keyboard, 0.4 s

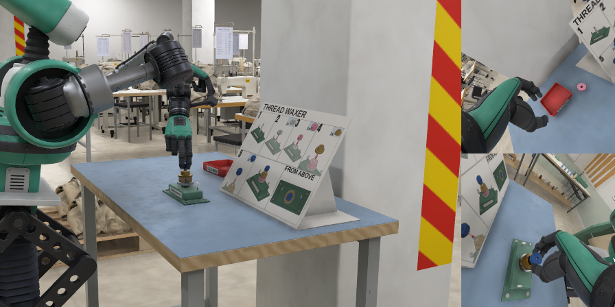R -128 338 1629, 0 100 1, 10 1 -99, 18, tips 14 31 123, 24 65 125, 5 64 124, -9 41 57, -21 40 52. L -107 188 1921, 0 100 -1, -98 0 -21, 42, tips 15 -18 124, 24 -75 125, 6 -75 125, -10 -40 66, -21 -39 60. Base. Camera 438, 0 19 98, 100 -1 0

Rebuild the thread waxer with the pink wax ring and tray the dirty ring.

R> d1 s2 q48 x14 thumb 0 -4 2 index 0 1 0 middle 0 2 0 ring -1 2 -1 little 0 1 -1
